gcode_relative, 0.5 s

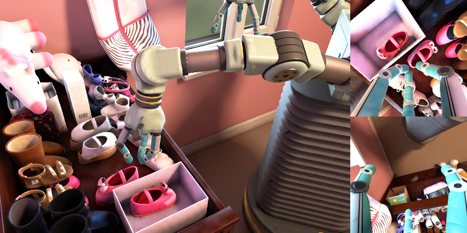R 451 40 261, 0 0 -100, 0 100 0, 142, tips 0 -82 147, 71 41 147, -71 41 147. L 606 576 120, 9 24 -97, 78 58 22, 13, tips 0 26 147, 8 -4 147, -7 -4 147. Camera 391 1029 661, 21 -74 -64, -96 -28 1

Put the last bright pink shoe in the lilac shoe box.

T2 G91 G1 X5.1 Y-4.6 Z-4.6 A-0.8 B0.1 C2.8 S12.2
